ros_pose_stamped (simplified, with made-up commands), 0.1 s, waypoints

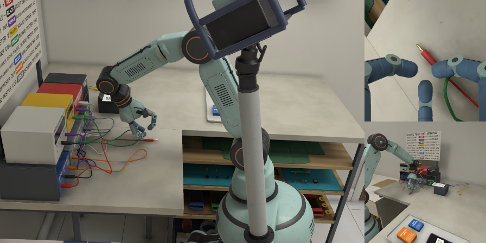R 351 -54 891, -43 -28 -86, 72 48 -51, 19, tips 0 -19 132, 15 9 132, -14 9 132. Base. Camera -117 1117 1683, 24 -83 -51, -95 -31 6
pose: {position: {x: 0.3515, y: -0.0539, z: 0.8912}, orientation: {x: -0.456, y: -0.850, z: 0.232, w: 0.127}}
gripper: {position: 0.0190}
thumb: {thumb_x: 0.0000, thumb_y: -0.0187, thumb_z: 0.1319}
index: {index_x: 0.0146, index_y: 0.0086, index_z: 0.1319}
middle: {middle_x: -0.0144, middle_y: 0.0086, middle_z: 0.1316}
base: {forward: 0.0000, left: 0.0000, turn_left: 0.000}

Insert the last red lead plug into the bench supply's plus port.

pose: {position: {x: 0.3394, y: -0.0621, z: 0.8592}, orientation: {x: -0.462, y: -0.847, z: 0.231, w: 0.129}}
gripper: {position: 0.0214}
thumb: {thumb_x: 0.0000, thumb_y: -0.0192, thumb_z: 0.1322}
index: {index_x: 0.0165, index_y: 0.0098, index_z: 0.1329}
middle: {middle_x: -0.0159, middle_y: 0.0092, middle_z: 0.1325}
base: {forward: 0.0002, left: 0.0000, turn_left: 0.000}
